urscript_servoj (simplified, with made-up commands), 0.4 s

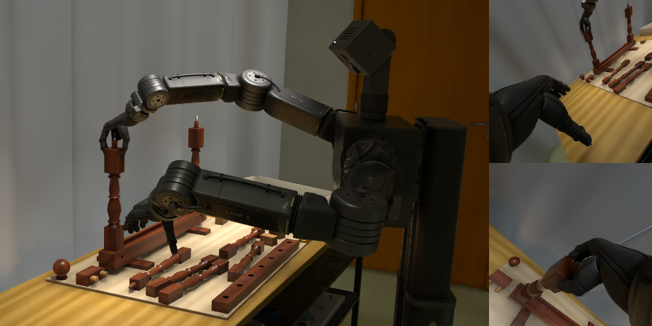R joints 114 18 -116 60 83 -64 62, 708 -146 343, 7 -3 -100, 96 -28 7, 33, tips 13 15 104, 20 60 105, 4 60 105, -9 36 47, -18 35 43. L joints 45 80 -38 92 126 -62 -33, 491 362 276, 0 -40 -92, -77 58 -25, 81, tips 13 10 103, 18 -89 104, 3 -90 105, -11 -90 102, -24 -88 86. Torso joints 746. Base. Camera 261 1556 658, 6 -98 -19, -100 -6 4
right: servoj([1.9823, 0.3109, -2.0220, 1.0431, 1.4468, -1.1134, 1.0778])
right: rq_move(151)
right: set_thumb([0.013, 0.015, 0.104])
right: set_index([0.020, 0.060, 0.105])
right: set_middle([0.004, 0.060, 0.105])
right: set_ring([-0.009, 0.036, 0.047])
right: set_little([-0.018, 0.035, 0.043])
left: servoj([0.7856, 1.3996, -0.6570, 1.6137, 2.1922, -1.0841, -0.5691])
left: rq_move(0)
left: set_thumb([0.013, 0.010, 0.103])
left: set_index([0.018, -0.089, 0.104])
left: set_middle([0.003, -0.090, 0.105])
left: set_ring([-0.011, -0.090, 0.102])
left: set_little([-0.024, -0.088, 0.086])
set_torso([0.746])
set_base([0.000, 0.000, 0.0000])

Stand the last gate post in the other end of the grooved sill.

right: servoj([1.9778, 0.3090, -2.0177, 1.0344, 1.4506, -1.1182, 1.0647])
right: rq_move(193)
right: set_thumb([0.013, 0.016, 0.104])
right: set_index([0.020, 0.059, 0.105])
right: set_middle([0.004, 0.059, 0.104])
left: servoj([0.7914, 1.3931, -0.6571, 1.6091, 2.1858, -1.0897, -0.5644])
set_torso([0.745])
set_base([0.000, 0.000, 0.0003])
